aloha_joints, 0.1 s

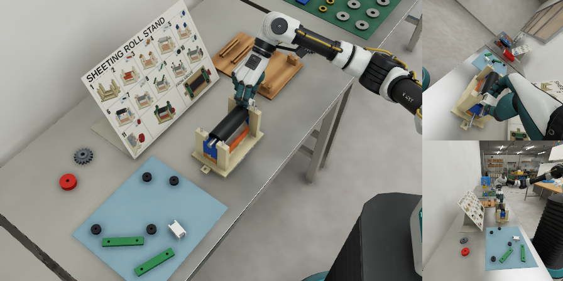R joints 24 60 81 100 -87 -63, 459 -455 145, 8 16 -98, 48 86 18, 20, tips 15 30 124, 24 65 125, 6 65 126, -10 43 56, -22 42 50. Torso joints 344. Base. Camera 435 455 1233, 8 -57 -82, -99 -14 0
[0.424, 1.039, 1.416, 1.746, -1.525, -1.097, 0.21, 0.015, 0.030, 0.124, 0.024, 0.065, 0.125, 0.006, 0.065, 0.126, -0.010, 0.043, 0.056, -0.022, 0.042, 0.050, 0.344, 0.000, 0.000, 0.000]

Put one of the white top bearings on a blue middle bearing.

[0.424, 1.030, 1.421, 1.736, -1.523, -1.093, 0.06, 0.016, 0.045, 0.120, 0.023, 0.058, 0.124, 0.006, 0.057, 0.123, -0.011, 0.044, 0.055, -0.022, 0.042, 0.050, 0.344, 0.000, 0.000, 0.000]
